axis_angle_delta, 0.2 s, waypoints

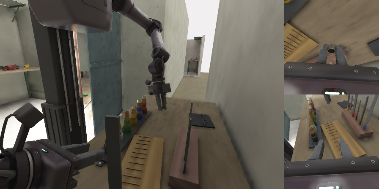R 305 -295 161, 16 91 -37, 98 -18 0, 38. L 375 154 115, 24 -20 -95, 63 78 0, 19. Base. Camera 505 -512 379, -33 90 -28, 94 34 2

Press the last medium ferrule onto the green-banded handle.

right position: 0.0 0.0 0.0; rotation: -0.98 -0.13 -0.18 0.1
left position: -4.4 -2.6 0.9; rotation: -0.10 -0.03 -0.99 9.1; gripper: 0.0
